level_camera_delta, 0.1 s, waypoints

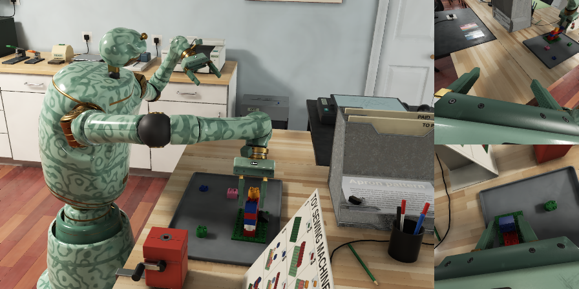R 107 610 1030, -8 87 -48, -98 1 18, 46. L -29 457 1785, 61 56 -57, -73 11 -67, 110. Base. Camera 720, 1 39 92, 100 -2 0

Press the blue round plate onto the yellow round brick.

R500489501501500500500 L501501500500500500500 B500500500
